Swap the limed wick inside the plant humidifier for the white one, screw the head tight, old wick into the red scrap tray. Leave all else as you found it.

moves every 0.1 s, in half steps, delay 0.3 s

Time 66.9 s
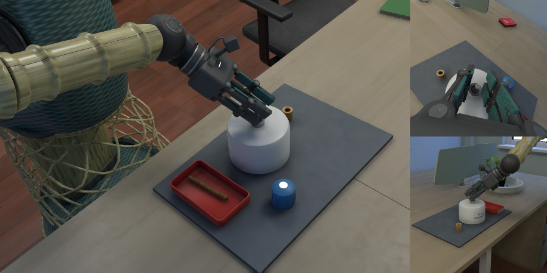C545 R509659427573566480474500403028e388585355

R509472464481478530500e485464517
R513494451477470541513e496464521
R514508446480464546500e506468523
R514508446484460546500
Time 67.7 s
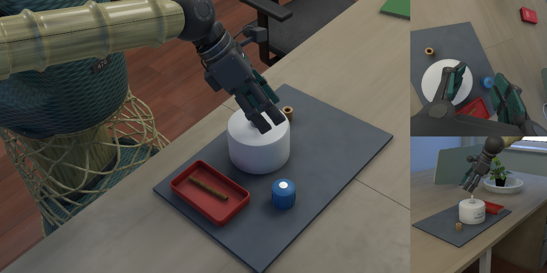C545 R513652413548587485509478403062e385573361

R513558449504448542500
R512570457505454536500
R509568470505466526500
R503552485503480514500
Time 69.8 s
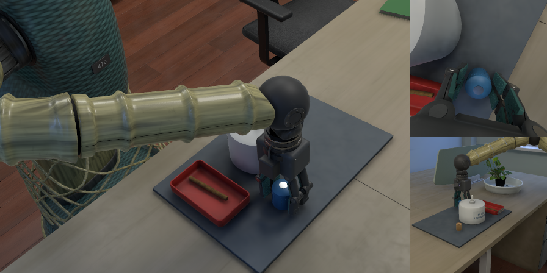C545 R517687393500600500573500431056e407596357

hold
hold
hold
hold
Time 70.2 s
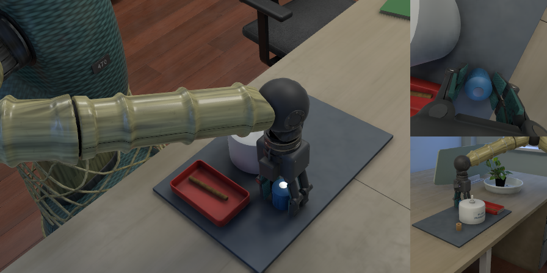C545 R517688393500600500573500431051e407596357

hold
R498484500500486500500
R498466500500470500500
R500440500500448500500
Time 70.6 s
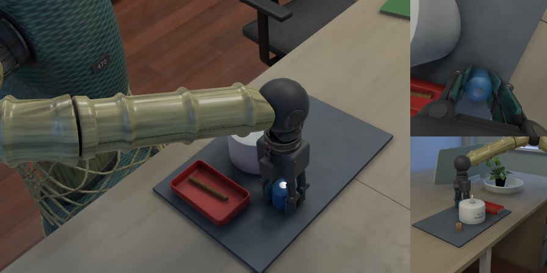C545 R517688393500600500573500431041e407596357

R500420502500426500500
R499410506500414500500
R496408513498412500500
R494412522498408500500
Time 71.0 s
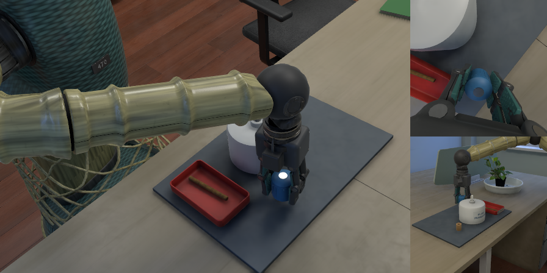C545 R517678393500600500590500457041e405595357

R492420532500406502500
R488438545500406502500
R486456556500408500500
R482476568500406500500
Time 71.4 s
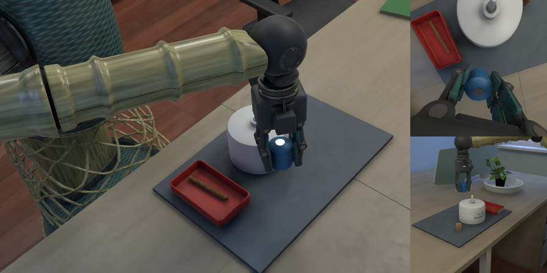C545 R516659397500600500597500523041e403591357

R480492577500406500500
R480500579500408500500
R479502575500414502500e523518502
R482506565500426502500
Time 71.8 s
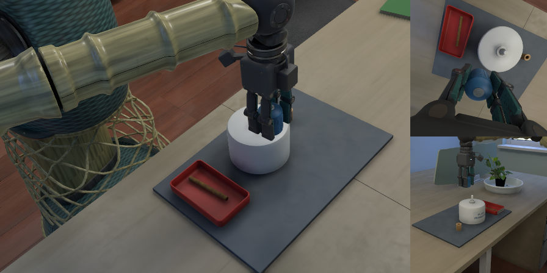C545 R513650410500600500558500581041e404590358

R488514547500446500500
R493514528502470500500
R498510511502488500500
R498506502500496500500
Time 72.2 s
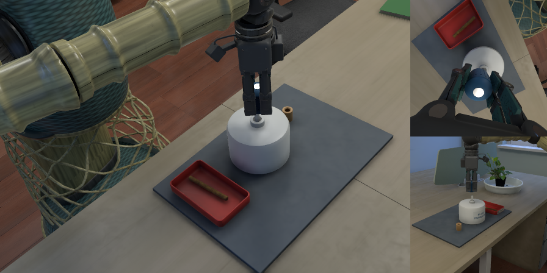C545 R509651425500600499502501600041e408593359

hold
hold
hold
hold
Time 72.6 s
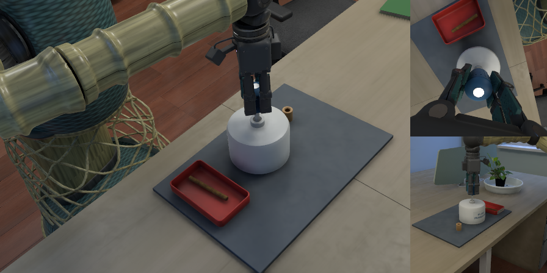C545 R508653427500600500492500600041e409595358

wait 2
R500506500500492500500
R500514500500484500500
R500524500500472500500
R500530500500464500500
R500528500500468500500
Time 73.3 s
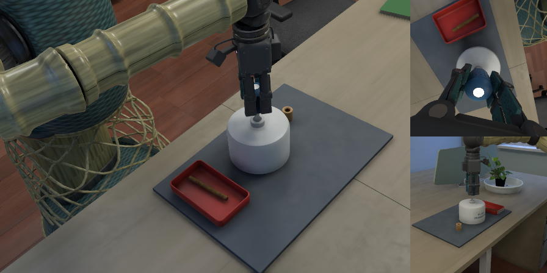C545 R508654427500600500488500599041e409595358

R500524500500476500500
R500520500500486500500
R500516500
R500510500
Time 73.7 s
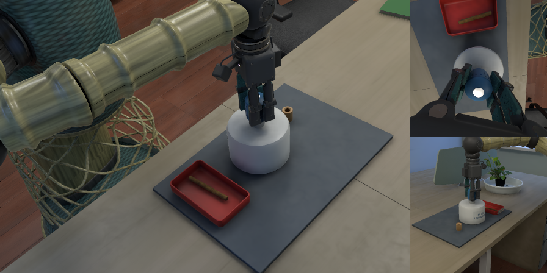C545 R508660427500600500465500594041e410600357

R500506500
hold
hold
R500504500500544500500
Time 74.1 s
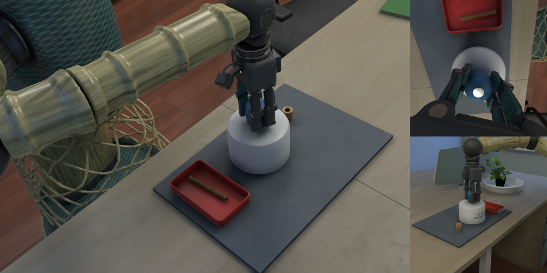C545 R508663427500600500461500592041e411602356

R500504500500590500500
R500504500500604500500e497478507
R500504500500606500500
R500504500500606500500
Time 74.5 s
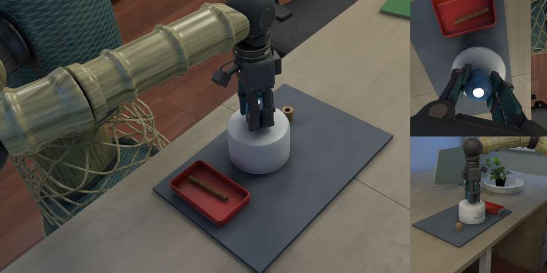C545 R508663427500600500483500598041e410601357

R500504500500606500500
R500504500500606500500
R500504500500604500500
R500504500500604500500e496474511
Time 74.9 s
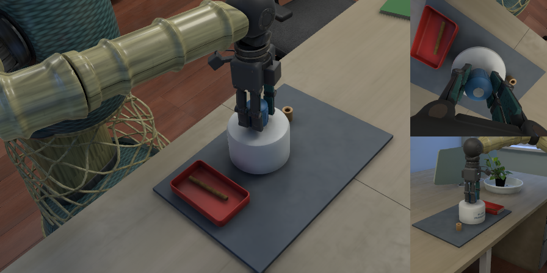C545 R508664427500600500559500581041e410595358

R500504498500606500500
R500502498500606500500
R500502498500606500500
R500502500500606500500
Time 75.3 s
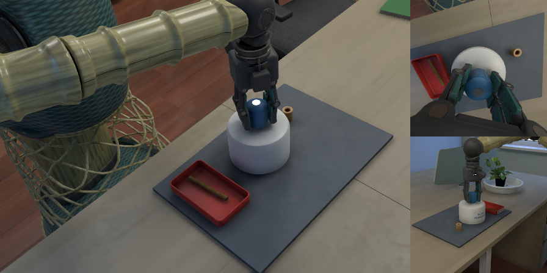C545 R508664427500600500599500515041e409588361

R500502500500606500500
R498502500500606500500
R498502500500604500500
R498502500500604500500
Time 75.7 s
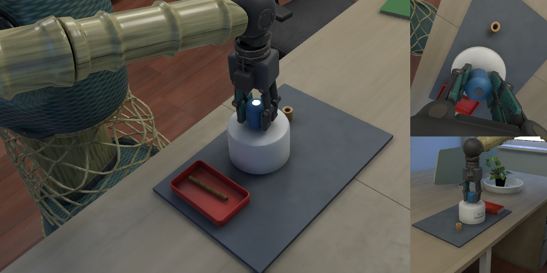C545 R508664427500600500579500439041e408580365

R498502500500608500500
R498502500502608500500
R498502500502610500500
R498502500502610500500
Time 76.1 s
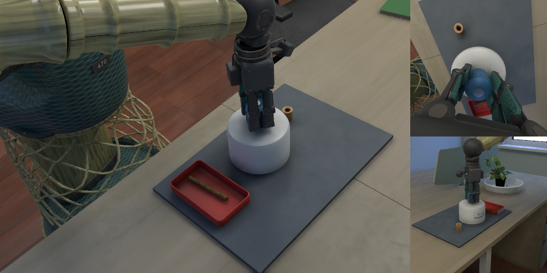C545 R508664427500600500512500401041e407571371

R498502502500612500500
R500502502500610502500
R500502502502610500500
R500502502500610500500
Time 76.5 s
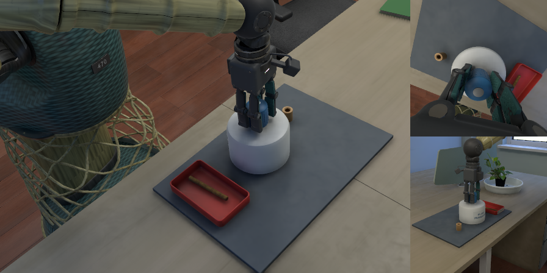C545 R508664427501600500434500425041e407560379

R500502502500608500500
R500502502500602500500
R500502502500580500500
R500502502500556500512
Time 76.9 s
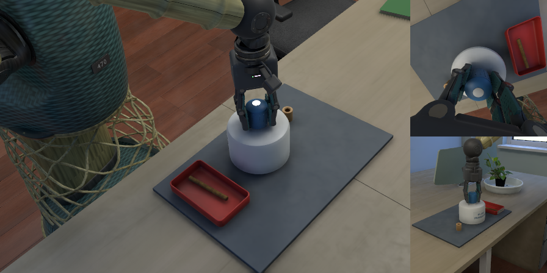C545 R508664427500600500400500499041e408549392

R502500502500528500500
R502498502
hold
hold
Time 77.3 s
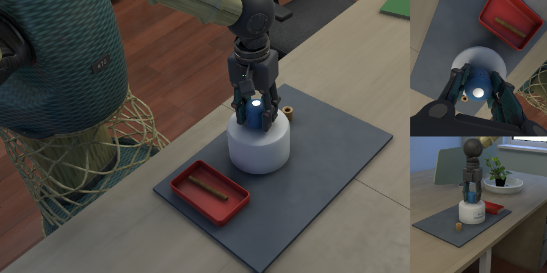C545 R508665427500600500413500550050e409541403

hold
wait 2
R498500500500454500500
R498500500500410500500
R500502498500396500500
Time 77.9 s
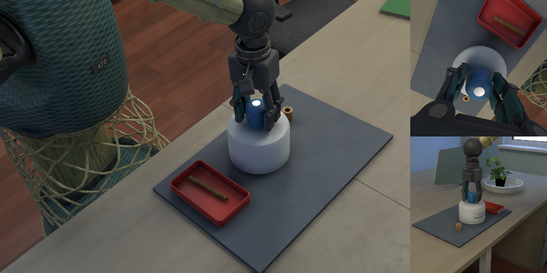C545 R508664427500600500414500551053e409541404

R500500500500396500500
R500500502500394500500
R500500500500394500500
R500502500500396500500
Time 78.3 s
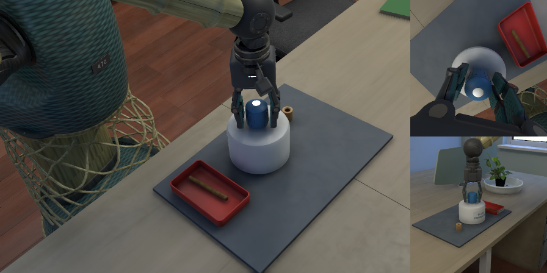C545 R508664427500600500400500500053e408548393

R500500502498394500500
R500500500498394500500
R500500500500396500500
R500502500500394500500
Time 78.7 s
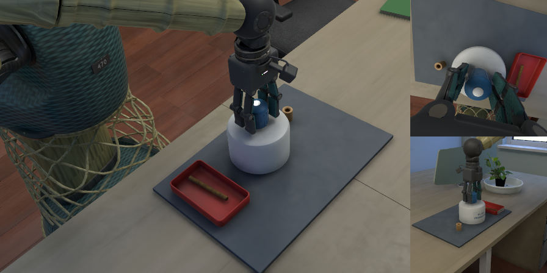C545 R508664427500600500431500427053e407560380

R500502500500394500500
R500500502500396500500
R500500500500394500500
R500500500500394500500
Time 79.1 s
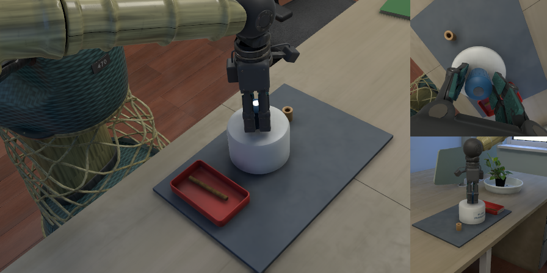C545 R508664427500600500505500400053e407570371

R498502502500394502500
R500500500500396500500
R500500500500396500500
R500500500500394500500
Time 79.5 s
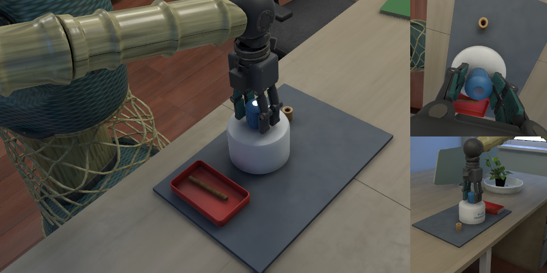C545 R508664427500600500576500435053e408580365

R500500502500394500500
R500502502500394500500
R500500500498394500500
R500500500500396500500
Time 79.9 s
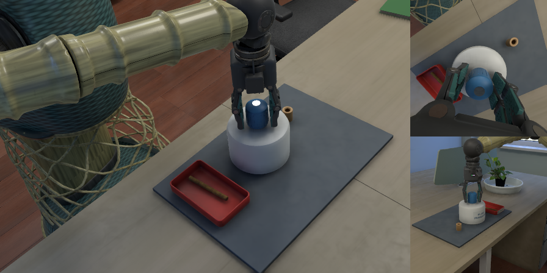C545 R508664427500600500600500509053e408588361

R500500500500400500500
R500500500500400500500
R500500502500402500500
R500500502500434500500
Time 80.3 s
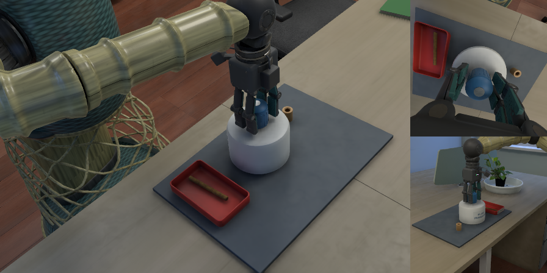C545 R508664427500600500570500572053e409595359

R500500502500474500500
hold
R500500500500500500478
hold
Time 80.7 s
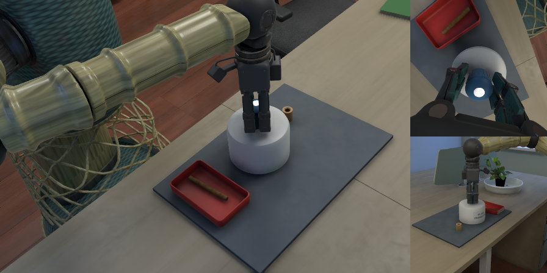C545 R508664427500600500501500600053e410600357

hold
hold
hold
hold
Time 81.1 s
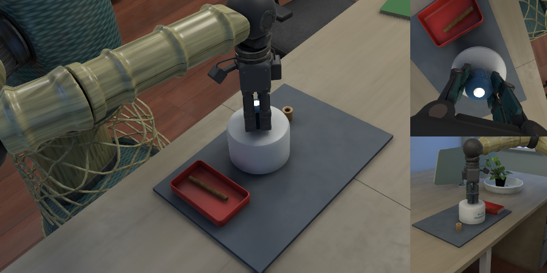C545 R508664427500600500499500600044e410600357

R500500502498544500500
R500500502498588500500
R500500500500602500500e495476507
R500500500500602500500
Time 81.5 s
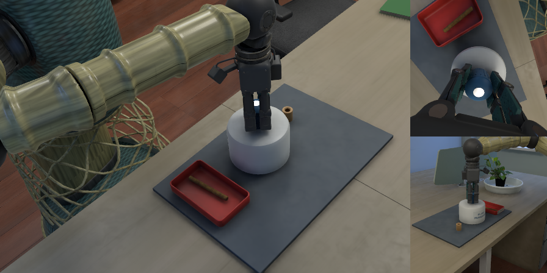C545 R508664427500600501499499600041e410600357

R500500500498602500500
R500500500500604500500
R500500500500604500500
R500500500500602502500
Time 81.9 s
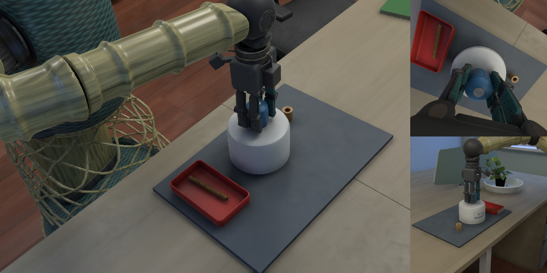C545 R508664427500600500565500576041e409595359

R500500500500604500500
R500500500500604500500e499472514
R500500500500602502500
R500500500500604500500
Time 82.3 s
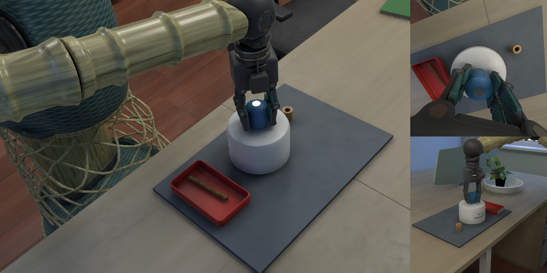C545 R508664427500600500600500507041e408587362

R500500500500604500500
R500500500500602502500
R500500502500604502500
R500500502500604500500
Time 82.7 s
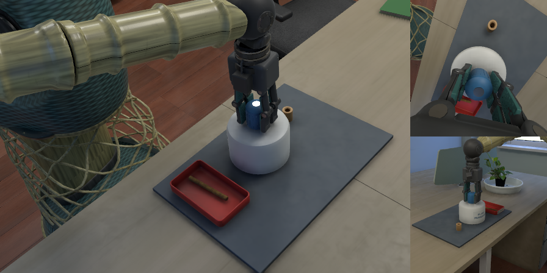C545 R508664427501600500575500434041e408580365

R500500502500602500500
R500500502500602500500
R500500502500602500500
R500500502502604500500
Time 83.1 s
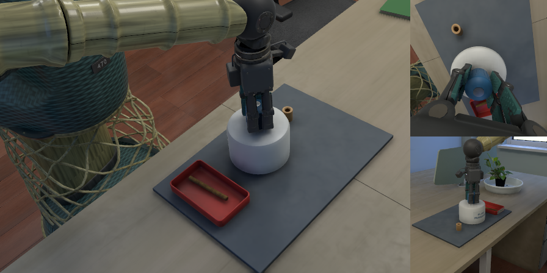C545 R508665427500600500507500400041e407570371

R500500502502604500500
R500500502500602500500
R500500502500602500500
R500500502500604500500
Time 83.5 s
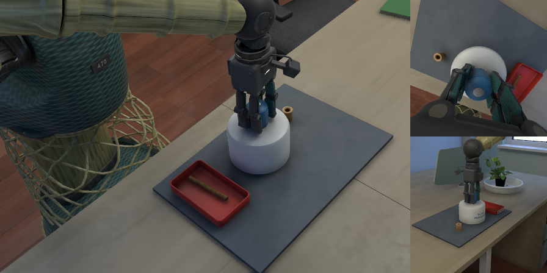C545 R508665427500600500434500425041e407560380

R500500502500604500500
R500500502500600500500
R500500502500582500500
R500498502500558500512
